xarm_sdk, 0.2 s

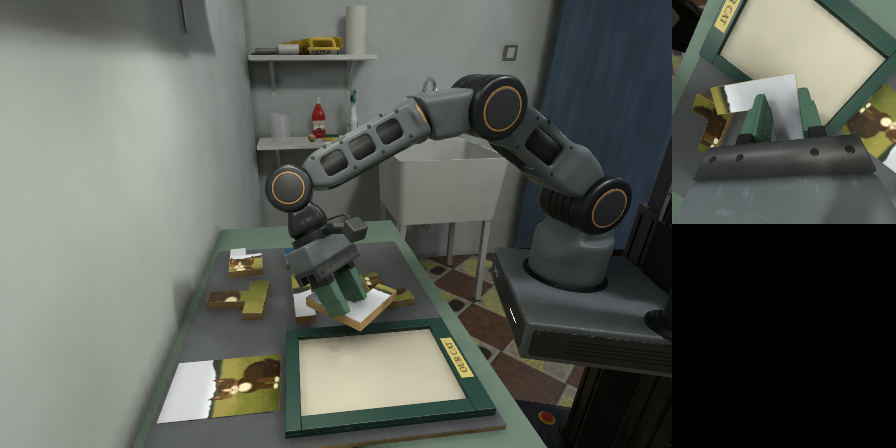R 480 305 91, -50 25 -83, 44 90 0, 34. Camera 398 766 417, 19 -90 -39, -98 -20 -1
arm.set_servo_cartesian([479.8, 304.5, 90.9, -179.8, -34.2, 153.6])
arm.set_gripper_position(309)

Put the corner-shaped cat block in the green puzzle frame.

arm.set_servo_cartesian([484.1, 324.5, 91.8, -179.8, -34.2, 144.1])
arm.set_gripper_position(3)
